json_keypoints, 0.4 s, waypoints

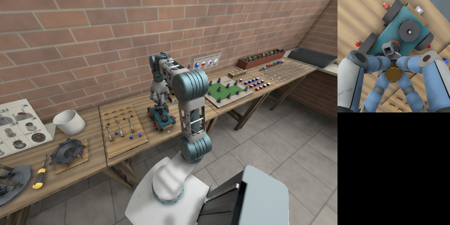R 377 -344 1057, 0 0 -100, 53 85 0, 21, tips 0 -20 156, 20 0 157, 0 20 157, -20 0 157. Base. Head -54 46. Camera -14 98 1558, 40 -56 -72, -81 -59 0
{"arm": {"points": [376.9, -343.7, 1177.5, 366.5, -361.3, 1057.4, 388.4, -326.2, 1057.5], "thumb": [0.0, -20.2, 156.1], "index": [20.0, 0.0, 156.7], "middle": [0.0, 20.2, 156.5], "ring": [-20.3, 0.0, 157.0]}, "base": [0.0, 0.0, 0.000], "head": [-0.946, 0.810]}

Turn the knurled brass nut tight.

{"arm": {"points": [377.3, -343.7, 1179.0, 364.4, -344.3, 1058.9, 390.8, -342.5, 1059.0], "thumb": [0.0, -1.8, 146.2], "index": [-8.5, 0.0, 139.4], "middle": [0.0, -6.4, 140.8], "ring": [9.4, 0.0, 140.2]}, "base": [0.2, 0.0, 0.000]}
